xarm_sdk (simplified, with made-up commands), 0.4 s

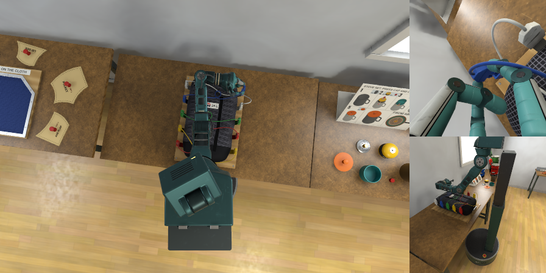R 526 -219 203, -7 -77 -64, 6 64 -77, 36, tips 0 30 106, 22 13 157, -21 12 157. Base. Camera 104 -27 1524, 12 1 -99, 0 -100 -1
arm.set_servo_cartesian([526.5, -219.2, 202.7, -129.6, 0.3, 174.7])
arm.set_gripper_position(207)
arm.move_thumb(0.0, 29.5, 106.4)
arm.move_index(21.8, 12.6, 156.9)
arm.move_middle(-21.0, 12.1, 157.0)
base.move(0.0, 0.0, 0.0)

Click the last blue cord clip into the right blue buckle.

arm.set_servo_cartesian([526.3, -220.1, 186.2, -129.6, -0.3, 173.8])
arm.set_gripper_position(120)
arm.move_thumb(0.0, 29.4, 106.4)
arm.move_index(3.1, 1.7, 149.5)
arm.move_middle(-2.2, 0.8, 148.9)
base.move(0.2, 0.0, 0.0)
